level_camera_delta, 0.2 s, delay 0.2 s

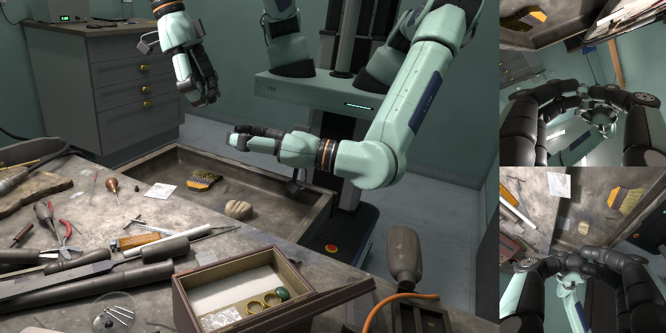R -76 215 692, 39 91 -17, 17 12 98, 0, tips 0 -9 158, 15 5 159, -15 5 159. L -17 273 673, -92 2 39, -37 -30 -88, 10, tips 0 20 159, 15 -15 160, -15 -12 160. Camera 453, 3 45 89, 100 -6 0

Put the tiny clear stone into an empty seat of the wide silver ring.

R526491498503513492500t500501499i500499500m500500499 L486502507499500500490t500497498i500506496m500503498
